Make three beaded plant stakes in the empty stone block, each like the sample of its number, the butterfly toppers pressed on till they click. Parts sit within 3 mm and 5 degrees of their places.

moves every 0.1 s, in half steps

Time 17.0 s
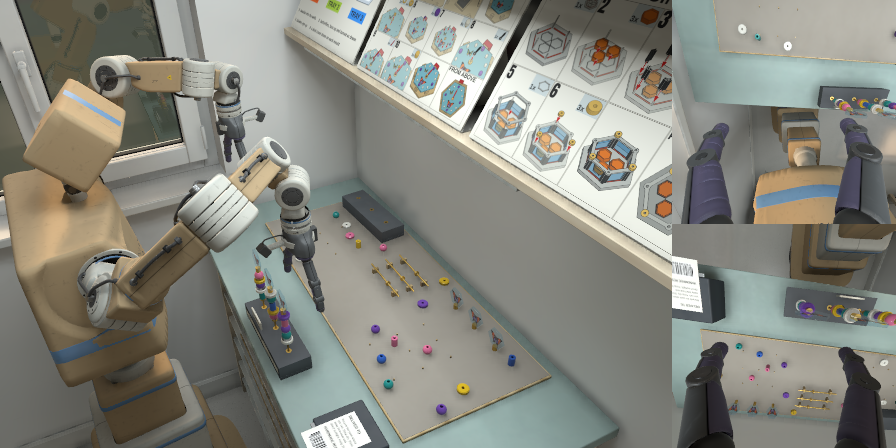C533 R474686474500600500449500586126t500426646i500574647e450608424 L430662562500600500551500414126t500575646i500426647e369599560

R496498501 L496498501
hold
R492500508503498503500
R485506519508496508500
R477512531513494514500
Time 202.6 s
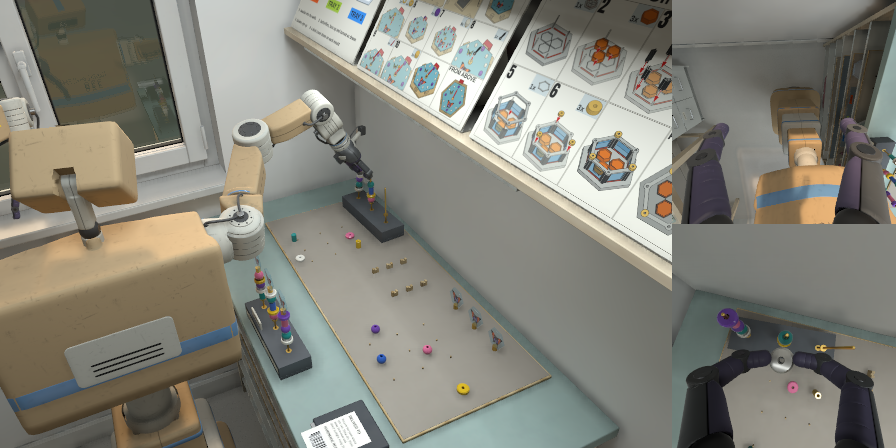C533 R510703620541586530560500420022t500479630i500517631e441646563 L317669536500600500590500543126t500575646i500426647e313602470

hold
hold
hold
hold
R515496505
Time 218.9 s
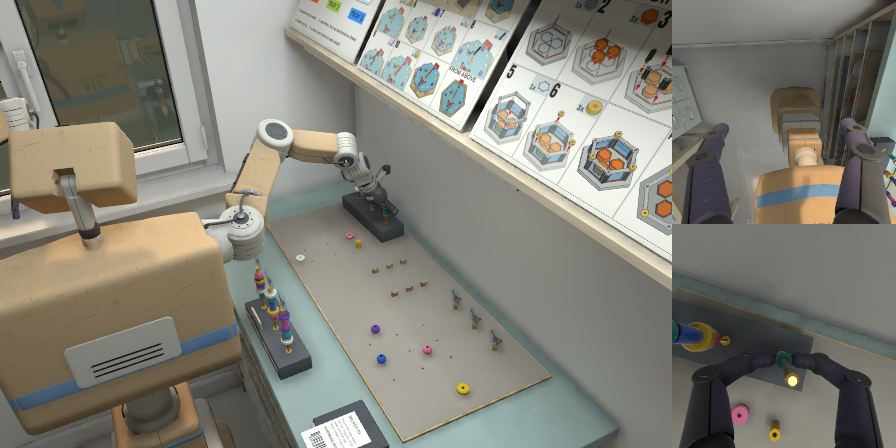C533 R527728606539586534566500425015t500483629i500515629e452646562 L317669536500600500590500543126t500575646i500426647e313602470

Rt500482502i500518501
Rt500487502i500515501
hold
Ri500503500
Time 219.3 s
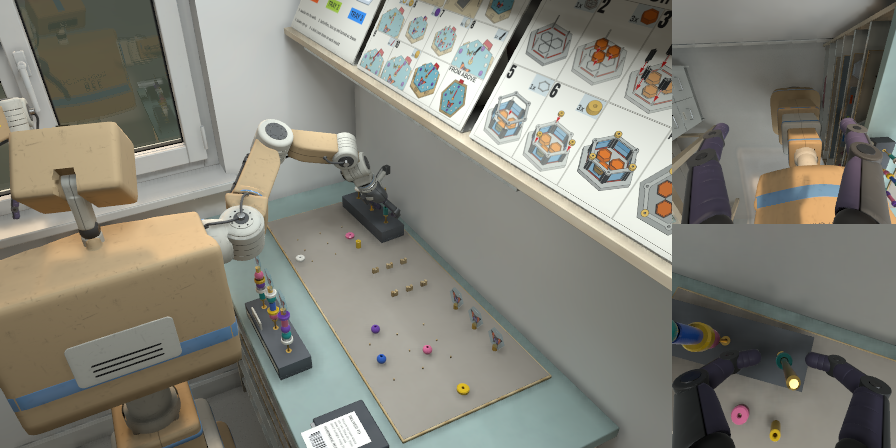C533 R527728606539586534566500425047t500467631i500531630e452646562 L317669536500600500590500543126t500575646i500426647e313602470

hold
R493492491t500501498
R481482481
R465474470500498500500t500500499
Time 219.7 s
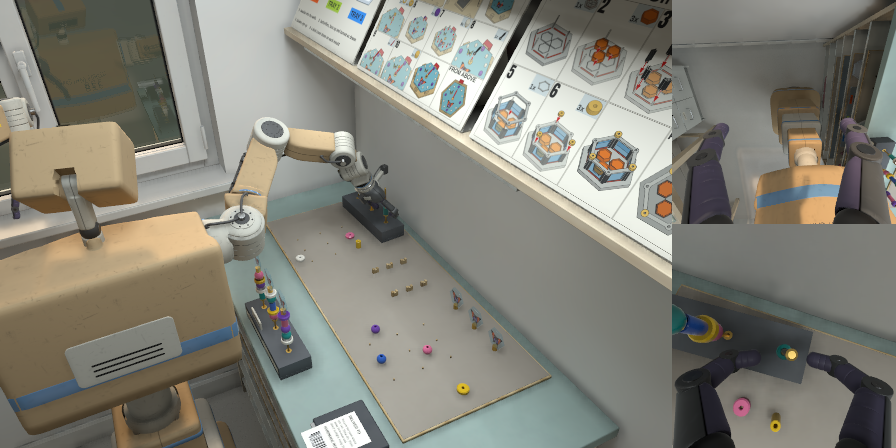C533 R524726604539586534566500425047t500468630i500532630e450645562 L317669536500600500590500543126t500575646i500426647e313602470

R448472461500492500500
R438480457500484500500
R430492458500476500500
R425504461498470502500
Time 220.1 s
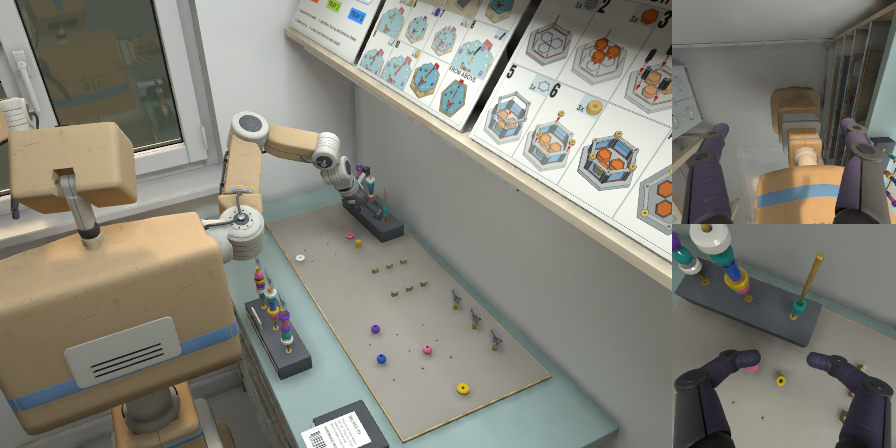C533 R510723595534585540576500435048t500467630i500532630e438640561 L317669536500600500590500543126t500575646i500426647e313602470

R425508465498466502500
R424510467500464500500e477488492
R424512467500464500500e481488493
R425514465500464502500e489492496
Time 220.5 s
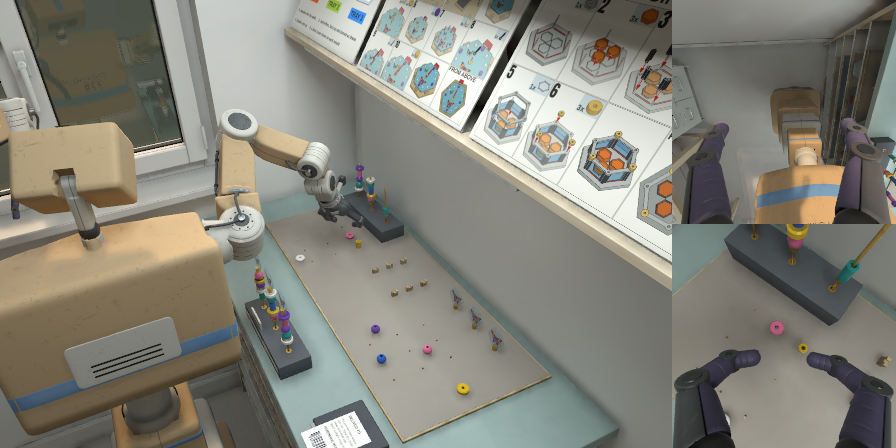C533 R493726589523585547591499458048t500467630i500532630e432638560 L317669536500600500590500543126t500575646i500426647e313602471

R426512467500464502500e497490495
R424512467500464502500e497490495
R424512467500464502500e501490496
R426514467500464502500e504492499
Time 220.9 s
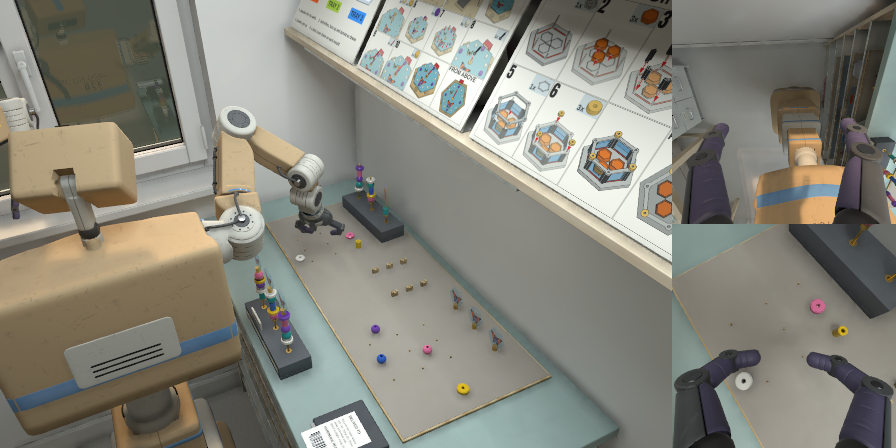C533 R476730582509585551599500483048t500467630i500532630e431635559 L317669536500600500590500543126t500575646i500426647e313602471

R434514471500466502500e508496501
R440516473498468502500e514500500
R449520477500468500500e522500504
R461524481500472500500e536498502
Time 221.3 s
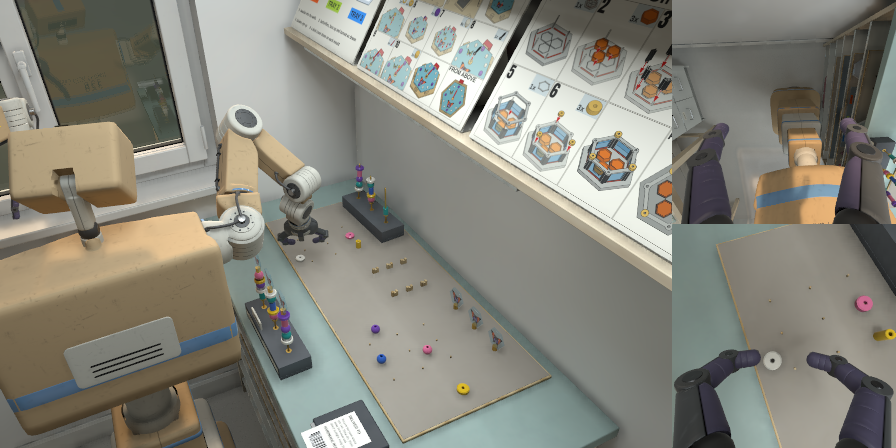C533 R464734577497586552600499507048t500467630i500532630e435635559 L317669536500600500590500543126t500575646i500426647e313602471

R474528485500476502500e539504507
R486524489500482502500e531516509
R495518493500490500500e519518507
R499510496500494500500
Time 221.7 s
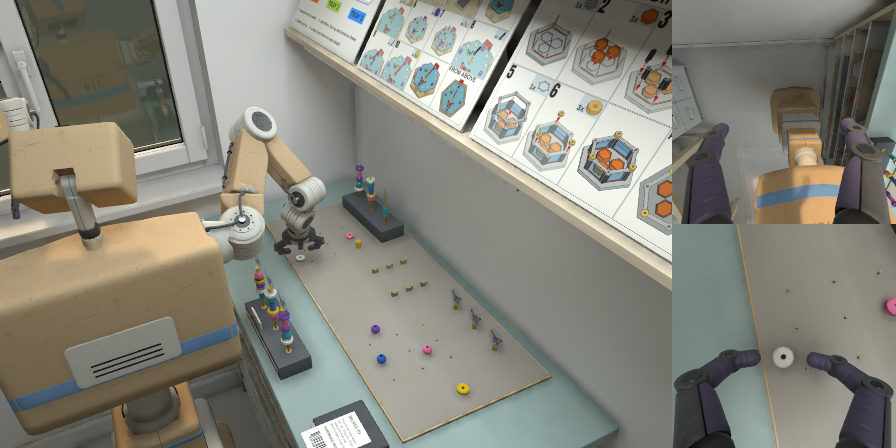C533 R461739576491586551598500518048t500467630i500532630e442637560 L317669536500600500590500543126t500575646i500426647e313602471

hold
hold
hold
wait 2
R498512500t500511500i500488500
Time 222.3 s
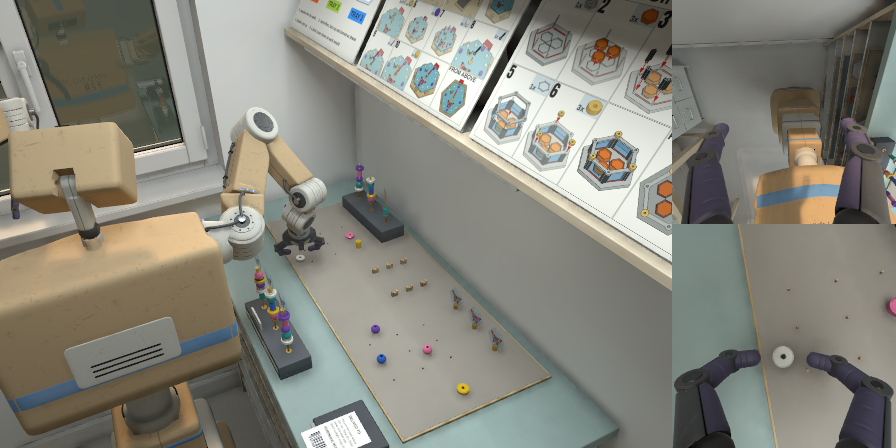C533 R461740576490586551598500519047t500468630i500531630e443637560 L317669536500600500590500543126t500575646i500426647e313602471

R496528499
R498532500t500507500i500489500
R498526498t500502500i500495500
R499514496t500501500
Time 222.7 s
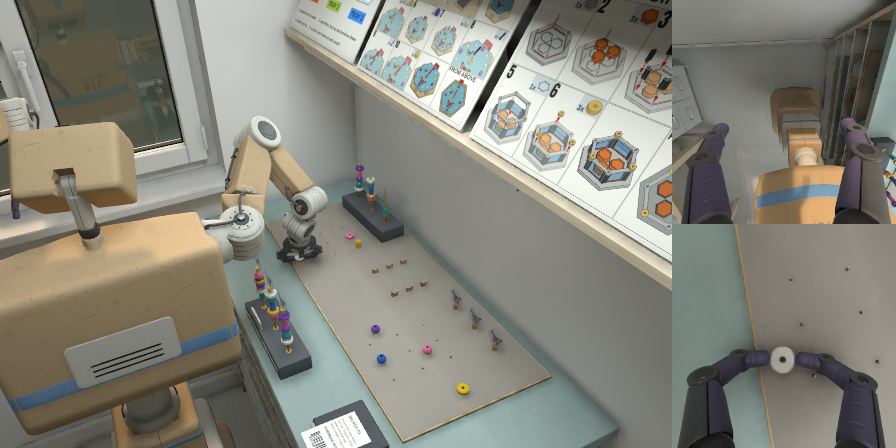C533 R460747577490586551598500519026t500477630i500520630e444644562 L317669536500600500590500543126t500575646i500426647e313602471

hold
Rt500503500
Rt500500499i500497499
Rt500504498i500491496
Rt500507497i500486494
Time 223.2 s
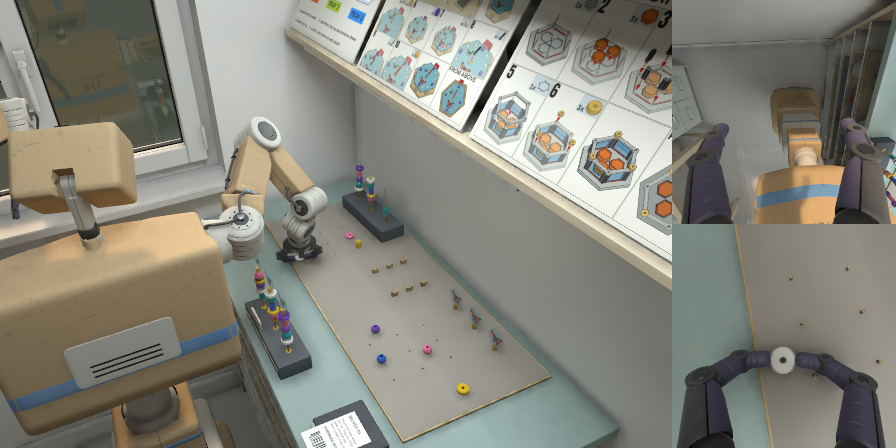C533 R460747577490586551598500519024t500478629i500518629e444644563 L317669536500600500590500543126t500575646i500426647e313602471

Rt500508497i500487494
Rt500509497i500487494
R501496496
R505480497500502500500
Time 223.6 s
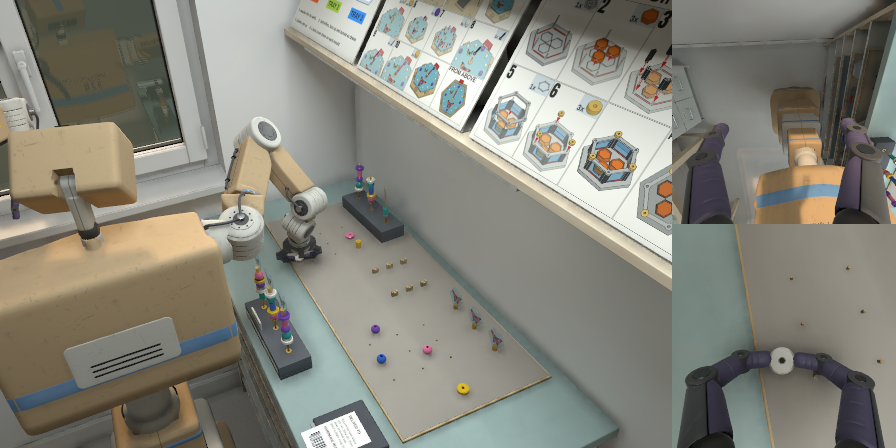C533 R460747577490586550598500519021t500479629i500517629e444644563 L317669536500600500590500543126t500575646i500426647e313602471

R510462500500504500500t500508497i500488494
R525448506500514500500t500504499i500492497
R544442516500524500500t500501500i500497499
R557442520500530500500
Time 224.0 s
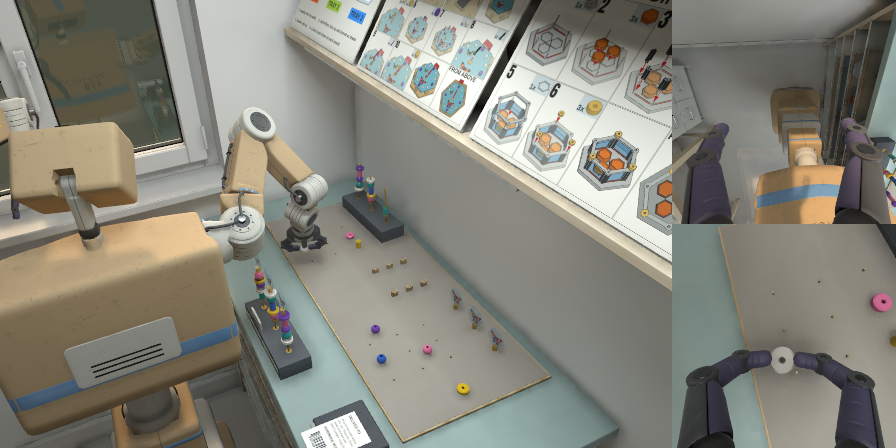C533 R465739578494586551599501511022t500479629i500517630e441636560 L317669536500600500590500543126t500575646i500426647e313602471

R567444522500534498500i500498500
R571442524500538498500
R573442525500538498500
R573442525500538498500e484480487
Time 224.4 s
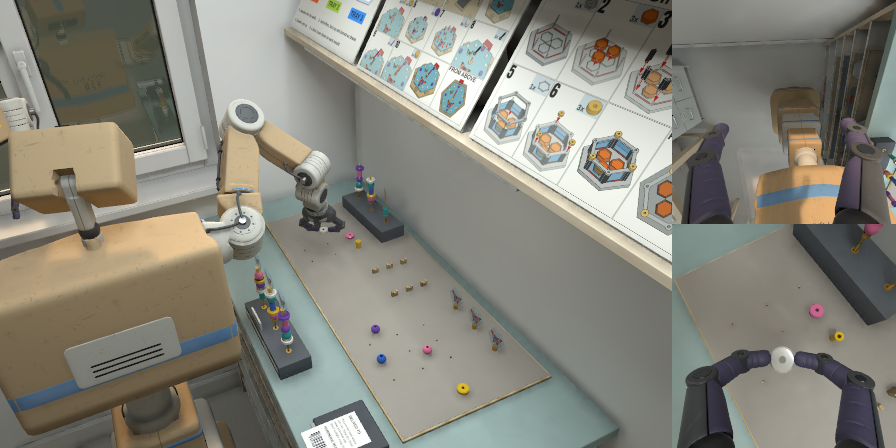C533 R482726584509586550598500482023t500478630i500518631e436630557 L317669536500600500590500543126t500575646i500426647e313602471

R571444524502538500500
R569444524502538500500
R569444524500538498500t500501499
R569446526500538498500
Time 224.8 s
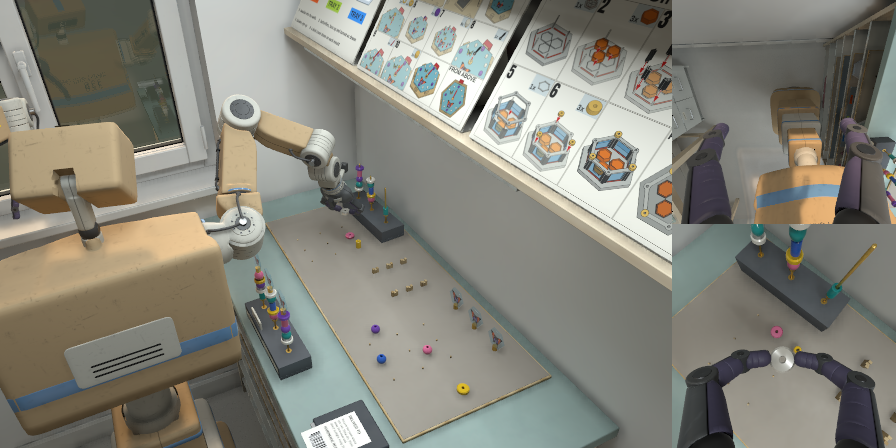C533 R498714590523586546589500455023t500478630i500518631e436627555 L317669536500600500590500543126t500575646i500426647e313602471

R567452526500534498500t500501500i500498499
R565456525500532498500i500497498
R558462526500532500500t500502499
R551472525502528500500t500503499i500496499e526502502
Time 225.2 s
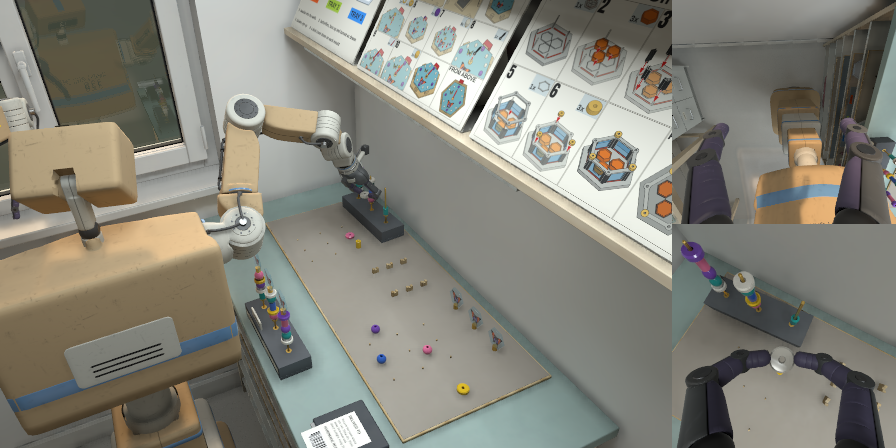C533 R513705596533586538575500434023t500478630i500518630e440627555 L317669536500600500590500543126t500575646i500426647e313602470

R542480525502522498500e528504503
R529488519500514498500
R518494513500508498500i500496498
R508496503
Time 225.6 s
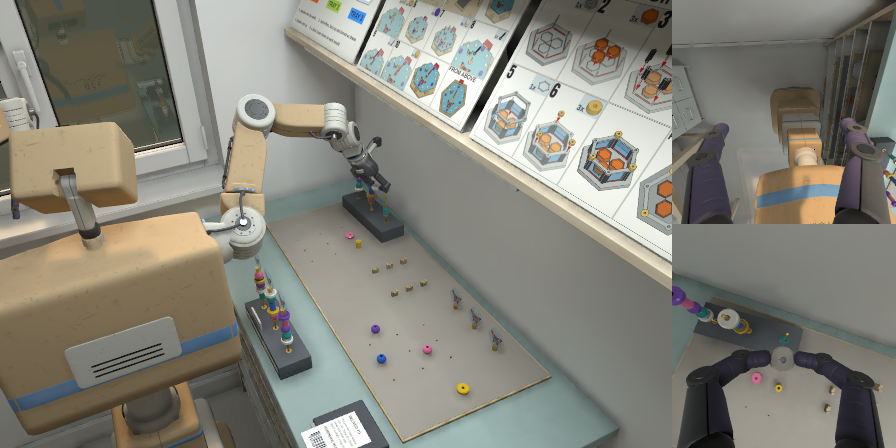C533 R520703601538586534567500426023t500479630i500518631e445627555 L317669536500600500590500543126t500575646i500426647e313602470

hold
hold
Ri500497499
Rt500502499i500498499
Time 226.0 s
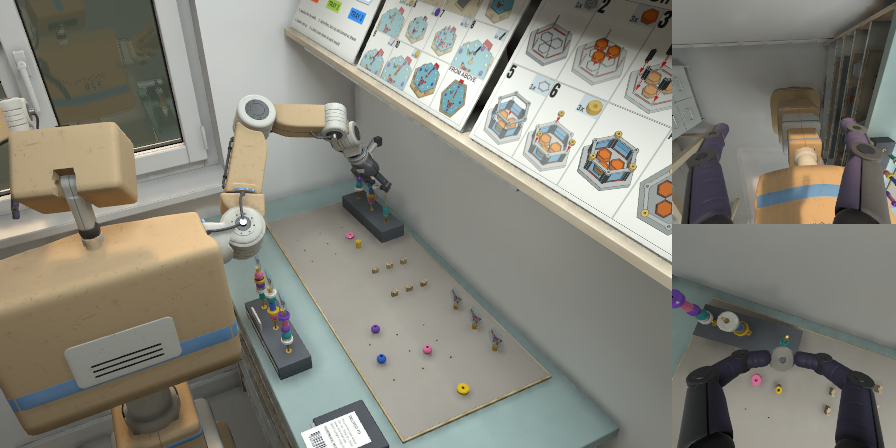C533 R521703601538586534567500425022t500478630i500518631e445628555 L317669536500600500590500543126t500575646i500426647e313602470

hold
Rt500501500
Ri500497499
R500496498500502500500t500502499i500496498
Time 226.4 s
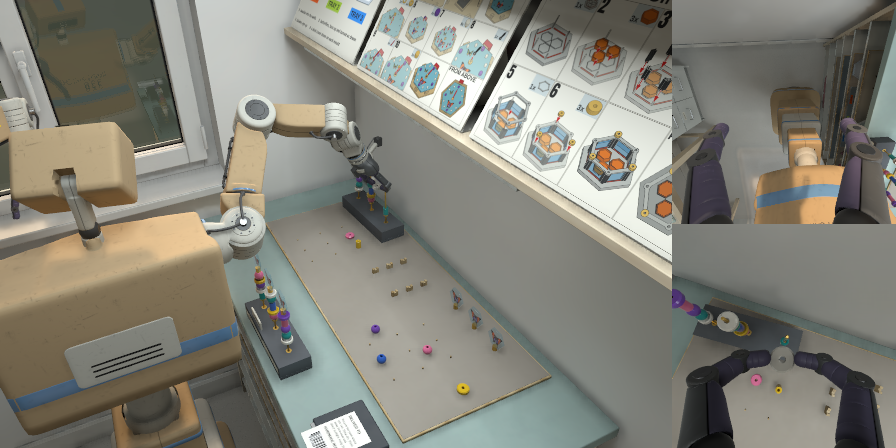C533 R521703601538586534567500425023t500478630i500518631e445628555 L317669536500600500590500543126t500575646i500426647e313602470

R511498506t500503499
R524498512
R528500513
R523500510
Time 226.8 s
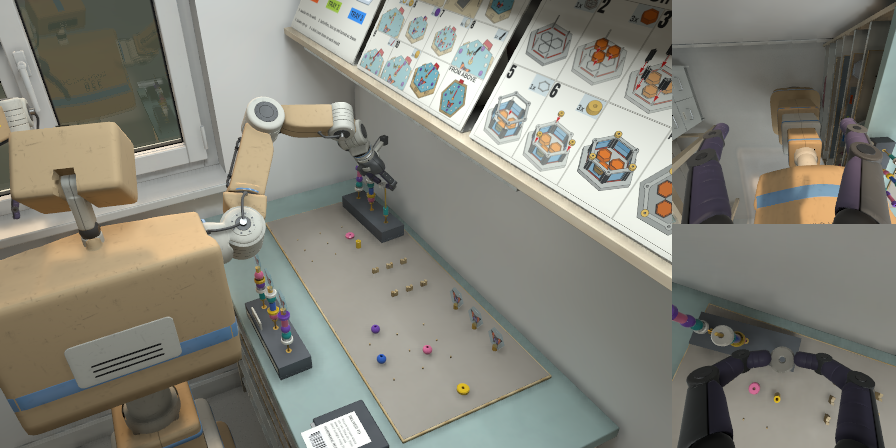C533 R526704604539586533566500425022t500479630i500518630e450629556 L317669536500600500590500543126t500575646i500426647e313602470

R511504504
R502510500
R498518498
R500526498
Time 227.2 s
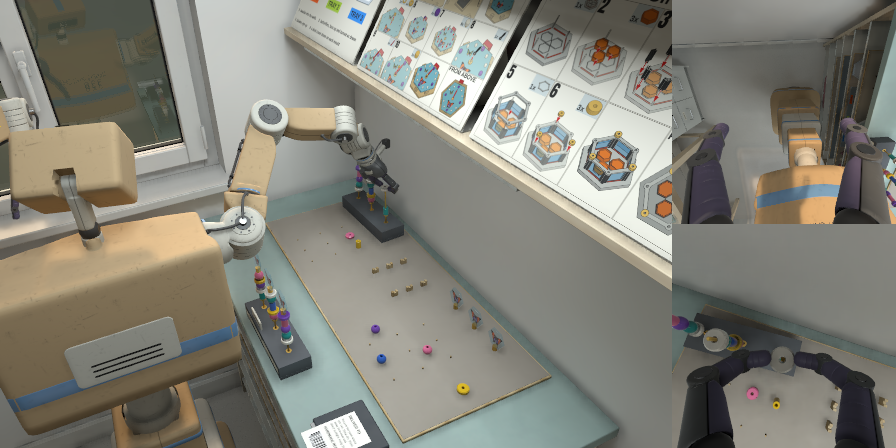C533 R526707605539586534566500425022t500479630i500518630e451631557 L316669536500600500590500543126t500575646i500426647e313602470

R500540498
R500552500
R500552500
R498544500
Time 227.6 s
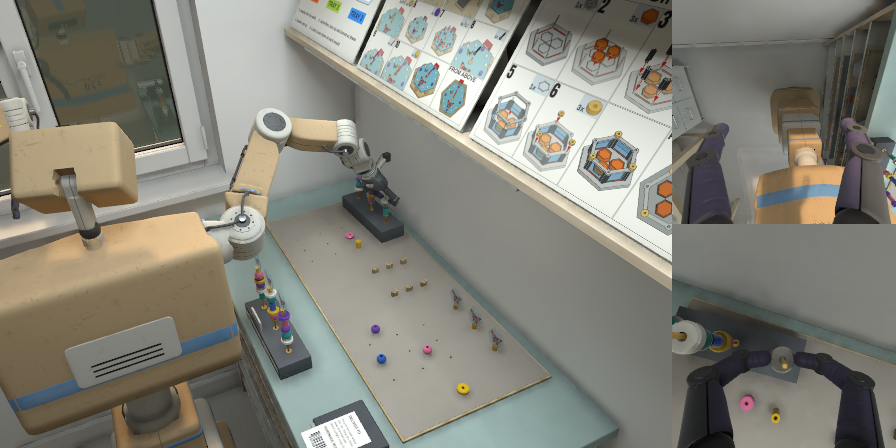C533 R527719606539586533566499425022t500479630i500518630e452638560 L317669536500600500590500543126t500575646i500426647e313602470

R498530498
R499518496
hold
hold
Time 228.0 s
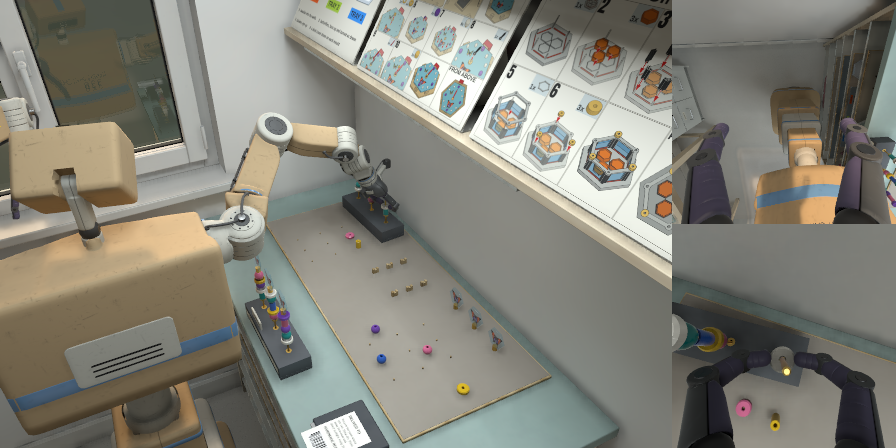C533 R527723606539586534566500425022t500479630i500518630e453641561 L317669536500600500590500543126t500575646i500426647e313602470

R498498498i500496499
hold
hold
Rt500502499i500497499
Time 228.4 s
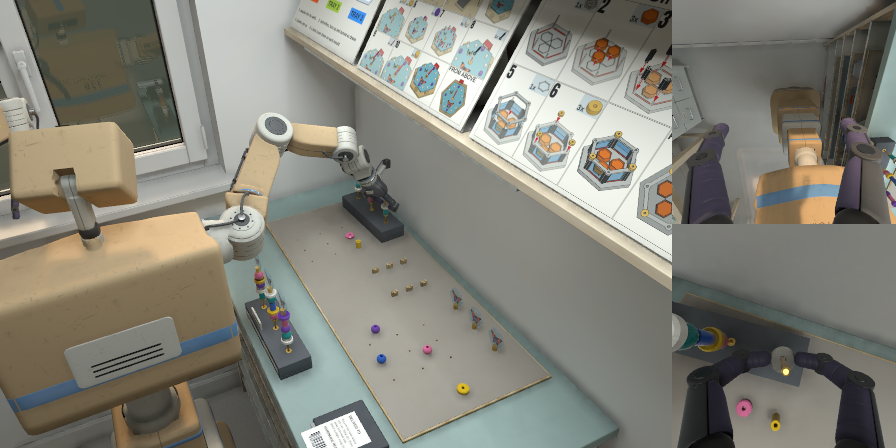C533 R527723606539586534566500425022t500479630i500518631e453641561 L317669536500600500590500543126t500575646i500426647e313602470

Rt500501500i500499500
Rt500499500i500501500
Rt500496500i500503500
Rt500494501i500505500
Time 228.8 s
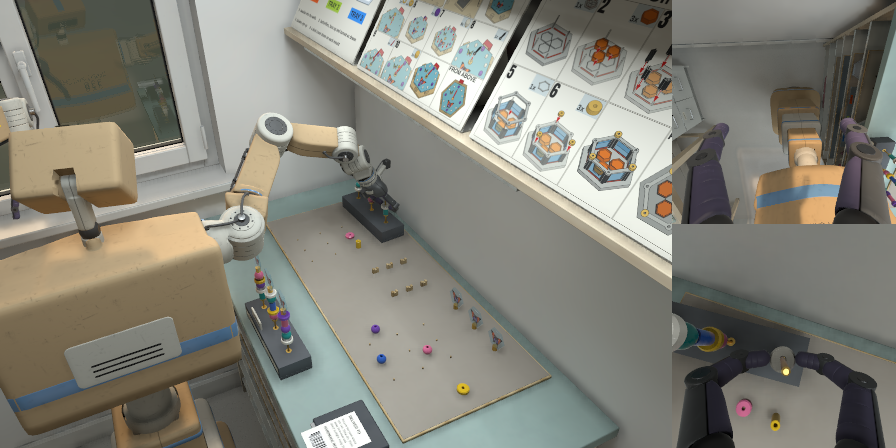C533 R527723606539586534566500425027t500476630i500520631e453641561 L317669536500600500590500543126t500575646i500426647e313602470

R500498498t500489500i500512499
Rt500494500i500509500
hold
R495494493i500502500
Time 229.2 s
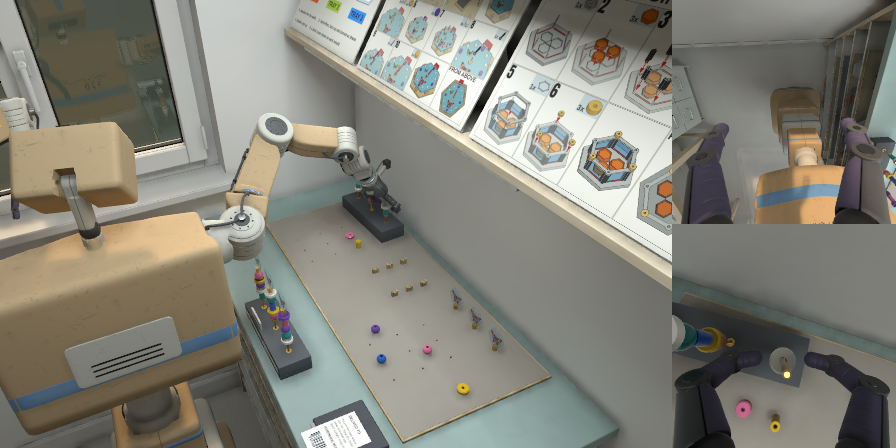C533 R527723606539586534566500425044t500469630i500529631e453642561 L317669536500600500590500543126t500575646i500426647e313602470

R484484485
R472474473e473474493
R465472454500506500500
R464476437500514500500
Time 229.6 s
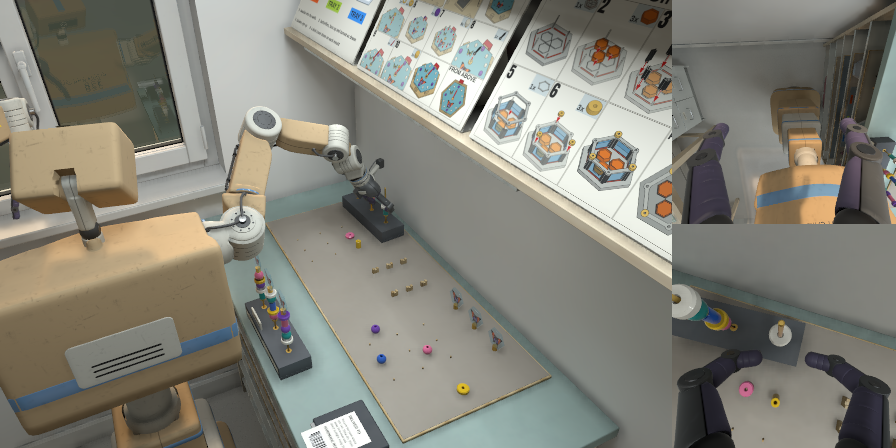C533 R521719598540586533564500423044t500469630i500530631e446637560 L317669536500600500590500543126t500575646i500426647e313602470

R474486429500524500500
R484496424500532500500
R491504421500536502500
R495508424498536502500
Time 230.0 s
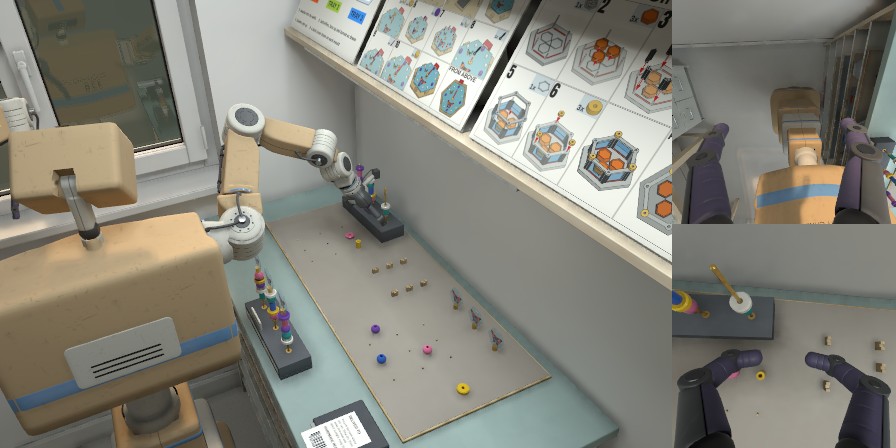C533 R518719582546586523544501410044t500469630i500530631e437634558 L317669536500600500590500543126t500575646i500426647e313602470

R495508424498536500500
R495508424498536500500e482502499
R497508424500538500500
R497508424500538500500
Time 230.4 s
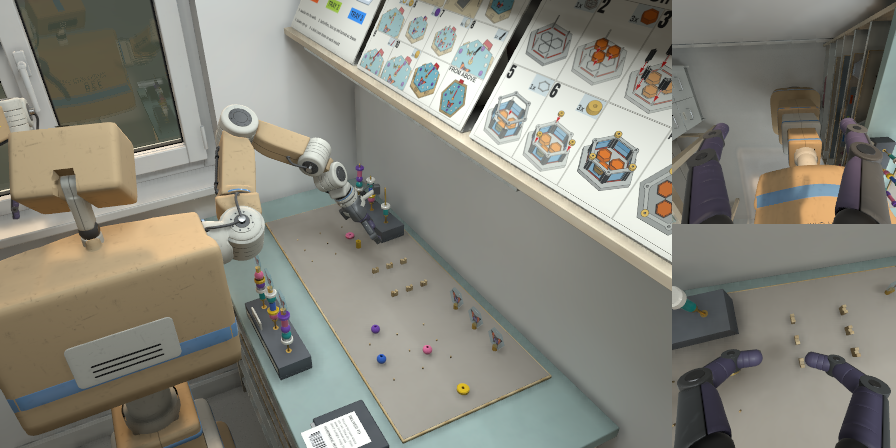C533 R517722566551586509517501401044t500469630i500530631e433634558 L317669536500600500590500543126t500575646i500426647e313602470

R495508424498536500500
R495508424498538500500
R496508426500536500500
R497508422500536500500
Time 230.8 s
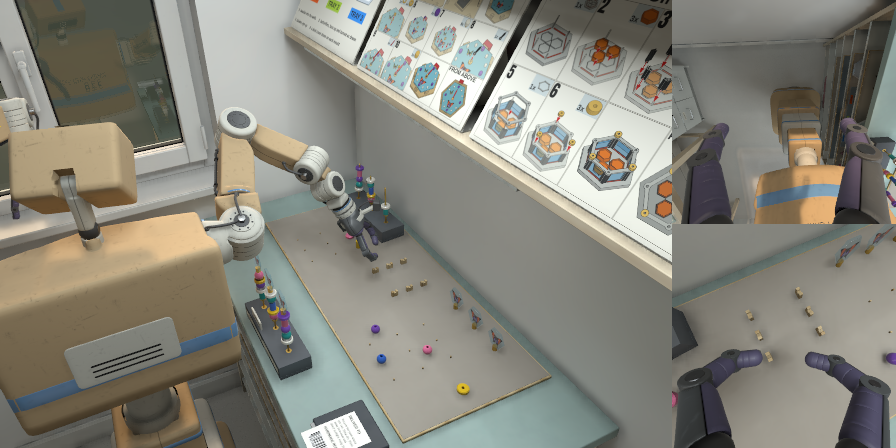C533 R516724549551586495490500401044t500469630i500530631e432636559 L317669536500600500590500543126t500575646i500426647e313602471

R497510420498538500500e511504504
R495510422498538500500e518504503
R495508424500538500500e517508505
R495508424500538500500
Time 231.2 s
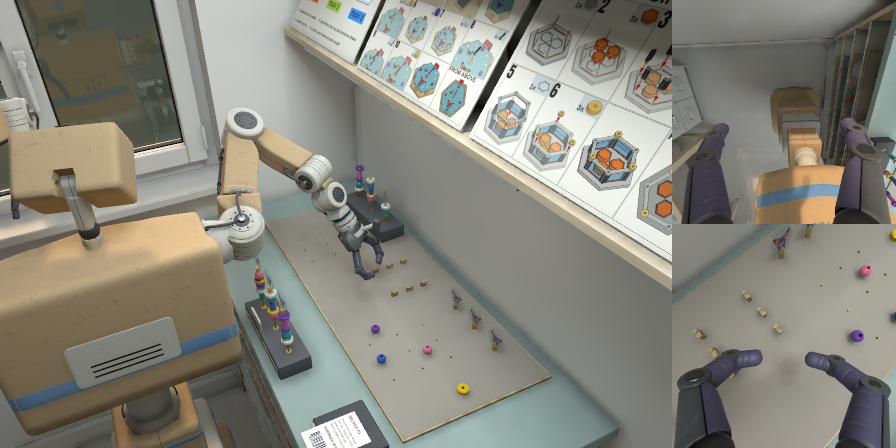C533 R515727532548586480462500408044t500469630i500530631e436637560 L317669536500600500590500543126t500575646i500426647e313602471

R497508424500536500500
R497508424500536500500
R495508422500538500500
R495508422500538500500
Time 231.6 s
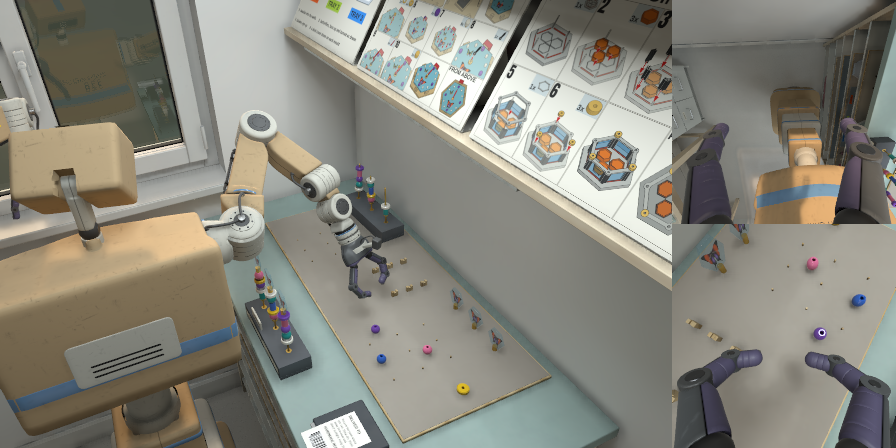C533 R514729515540586468438500422044t500469630i500530631e444639561 L317669536500600500590500543126t500575646i500426647e313602471

R496508430500534500500
R497510435498534502500
R498510441498532500500
R497512449500530500500
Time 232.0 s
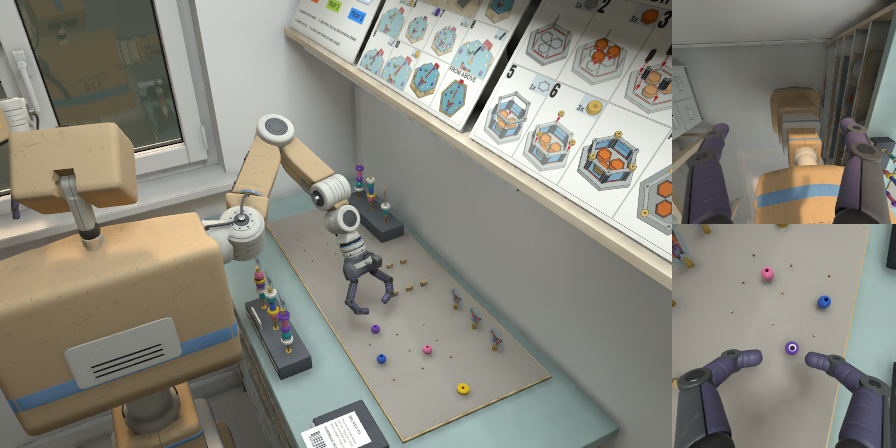C533 R513732502531586459420500440044t500469630i500530631e454642561 L317669536500600500590500543126t500575646i500426647e313603471

R496516463500528500500
R498520477500524500500
R500522488500520500500e522512500
R499522496500518500500e519510497
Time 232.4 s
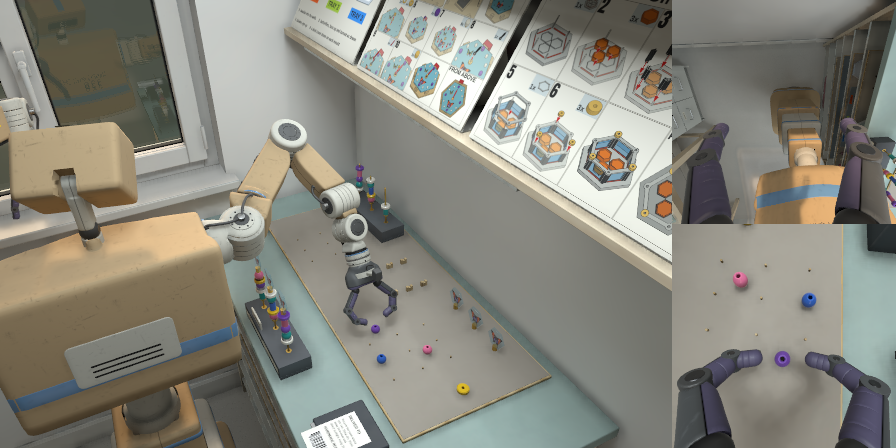C533 R513737498523586454411500455044t500469630i500530631e461646560 L317669536500600500590500543126t500575646i500426647e313602471

R498516498500514500500
R498508498500508500500
R498502498500504500500
hold
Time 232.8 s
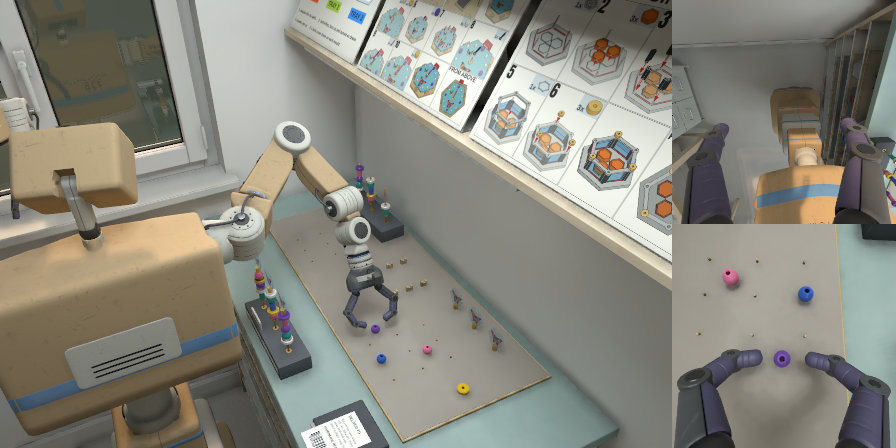C533 R512739498520586452408500460044t500469630i500530631e463647560 L317669536500600500590500543126t500575646i500426647e313603471

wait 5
R500498500
hold
hold
hold
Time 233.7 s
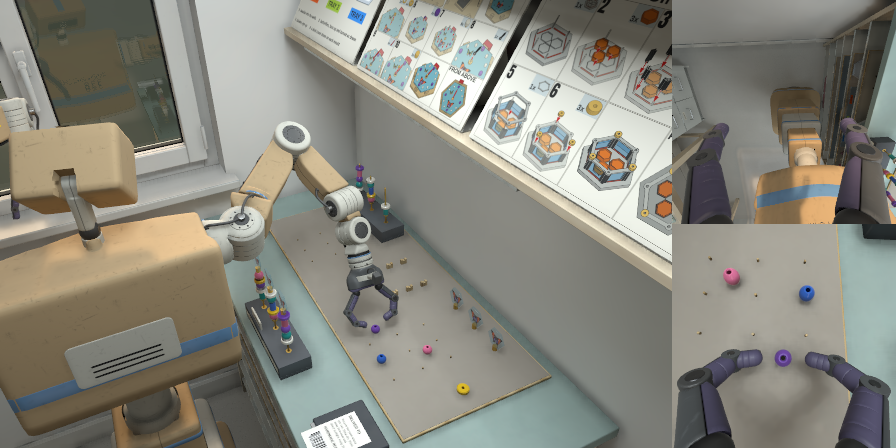C533 R513739498520586452408500460044t500469630i500530631e463647560 L317669536500600500590500543126t500575646i500426647e313603471

R498510500t500514500i500488500
R500522502
R500526500i500489500
R498524500t500499499i500497498
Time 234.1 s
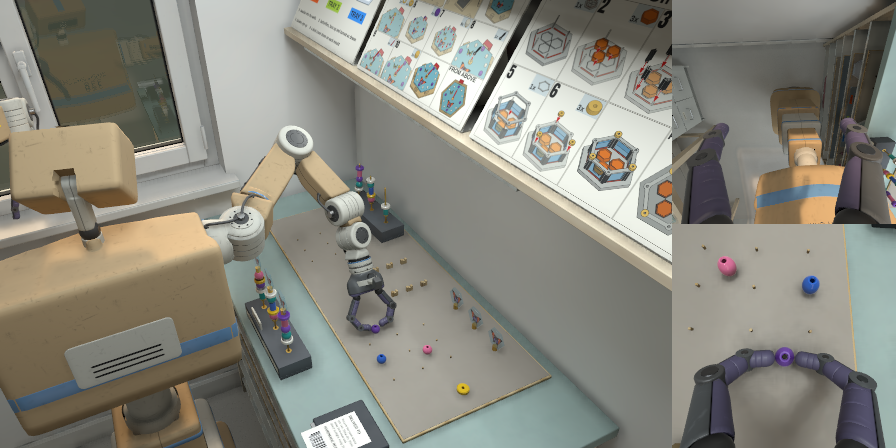C533 R513744499520586452408499460019t500482630i500519631e464650560 L317669536500600500590500543126t500575646i500426647e313603471

R498516498t500497500i500497500
R500508498t500499500
Rt500503500
Rt500504498i500494497
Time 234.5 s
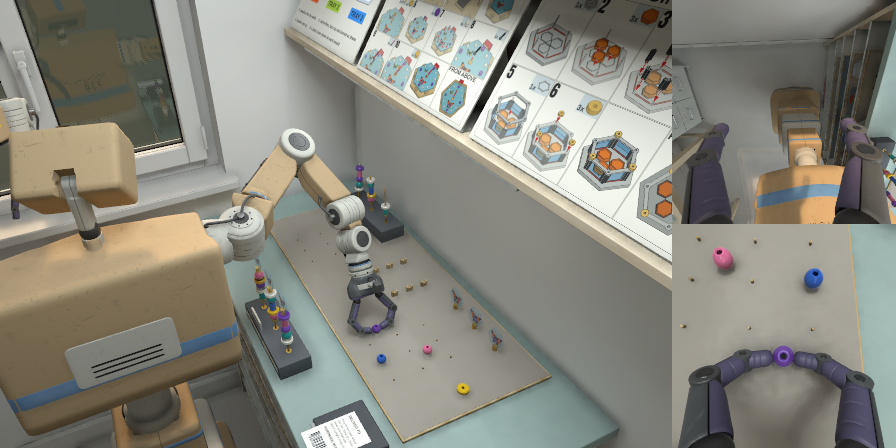C533 R513746499520586452408500460019t500481630i500517631e465652561 L317669536500600500590500543126t500575646i500426647e313603471

Rt500507496i500489494
R499498496t500508495i500485491
Rt500507496i500487493
Rt500508497i500487495
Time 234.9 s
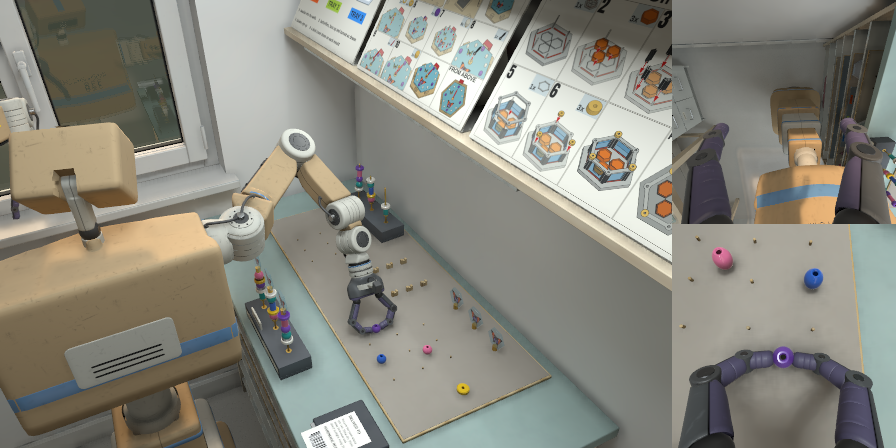C533 R513747499520586452408500460016t500482629i500515629e465652561 L317669536500600500590500543126t500575646i500426647e313603471

R498494498t500507497i500489495
R500478502500498500500t500506497i500490496
R498460510500494500500t500505498i500492497
R497456528502486500500t500504499i500494498
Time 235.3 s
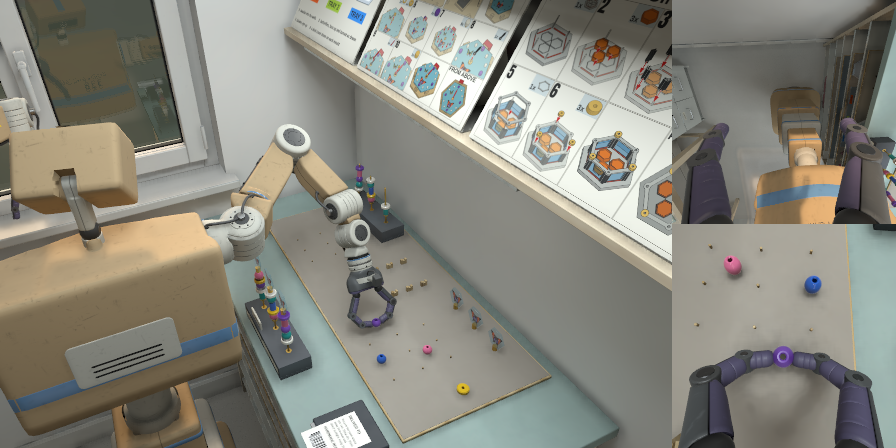C533 R513743500521586453409500458017t500482629i500515630e462649561 L317669536500600500590500543126t500575646i500426647e313603471

R498458546500476500500t500503499i500495498
R500462559500468500500t500502499i500497499
R501466565500464500500t500501499
R500468569500462500500i500498499
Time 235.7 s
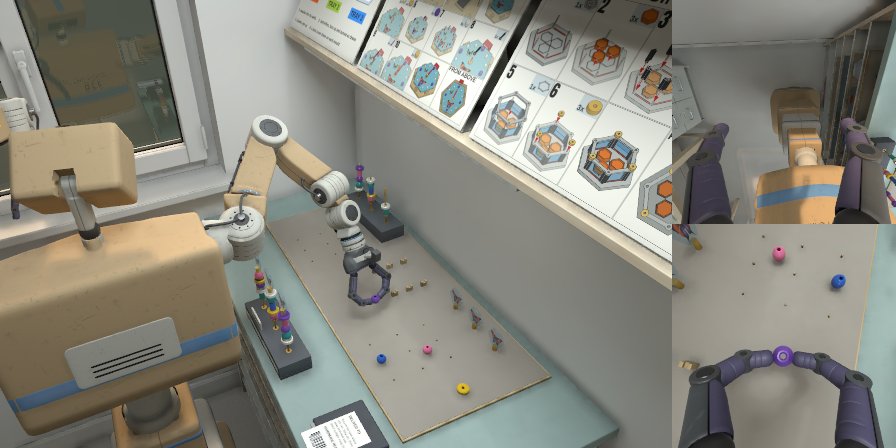C533 R513734515533586460423500436018t500481630i500516631e449643562 L317669536500600500590500543126t500575646i500426647e313603471

R500468571500462500500e442476496
R498468571500462500500i500499499e449476491
R498468571502462500500i500497499
R498470569502464500500t500503499i500496498
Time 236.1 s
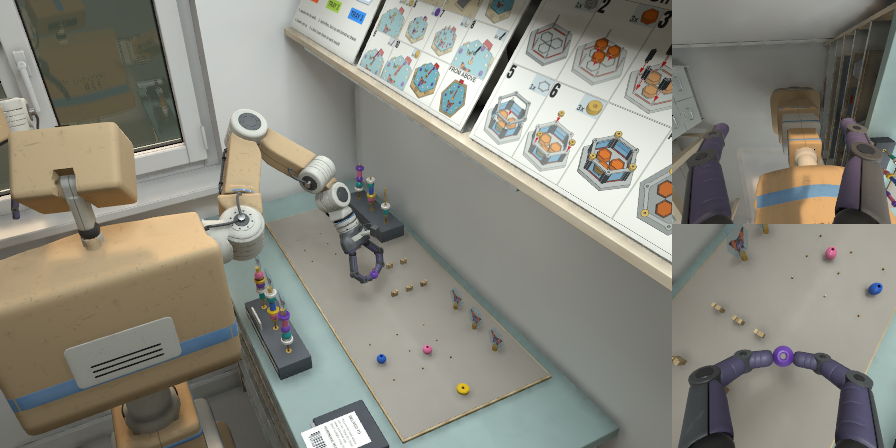C533 R513728529542586470441500419019t500481630i500516631e438638560 L317669536500600500590500543126t500575646i500426647e313602471

R500468571500462500500t500504498i500494497
R500468571500460500500i500493497
R500468569502462500500t500504498
R500468569502464500500
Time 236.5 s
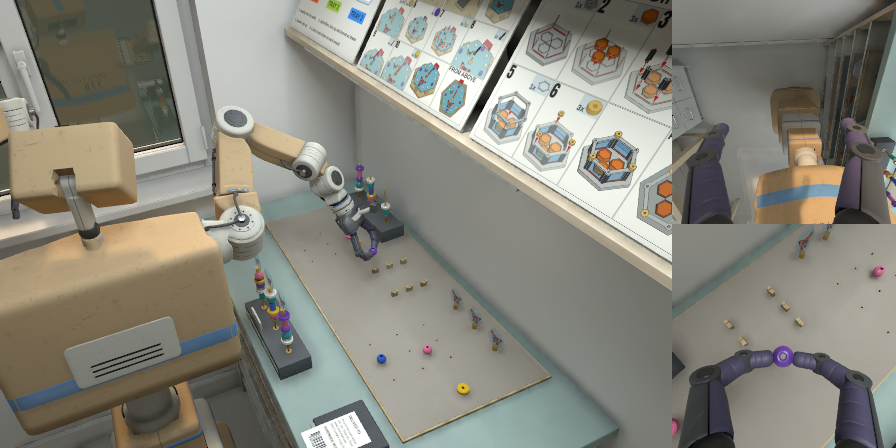C533 R514721548549586484470500405017t500482630i500516630e430635558 L317669536500600500590500543126t500575646i500426647e313602471

R500468569500462500500
R500466571500460498500i500494498e488482488
R498466569502462498500t500503499i500495498
R498466571502462500500
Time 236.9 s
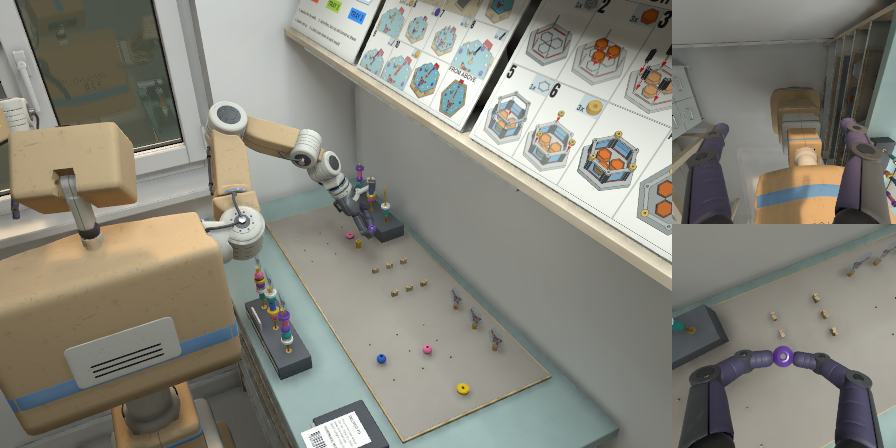C533 R514715562552586497496499400017t500482630i500516630e427631556 L317669536500600500590500543126t500575646i500426647e313602471

R500468571502462500500
R500468571502462500500t500502499i500496498
R498468569502464500500
R501468567500464500500i500497499
